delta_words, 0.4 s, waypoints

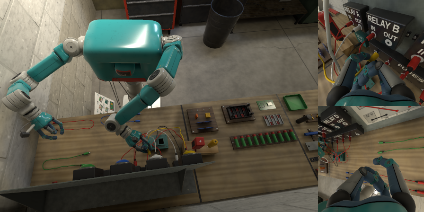R -463 753 196, 41 80 -43, -56 60 58, 0, tips 0 22 80, 15 0 123, 0 -7 98, -15 0 123. L -44 820 140, 74 46 -50, -21 -54 -81, 0, tips 0 -22 80, 11 0 123, 0 8 98, -12 0 123. Base. Camera 1860, 1 91 42, 100 -1 0

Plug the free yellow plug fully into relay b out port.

R right 0 tipaway 0t500501505i500500500m500490489r500500500 L right 3 near 21 tipaway 0t500499505i486500493m500509489r513500493 B500500500
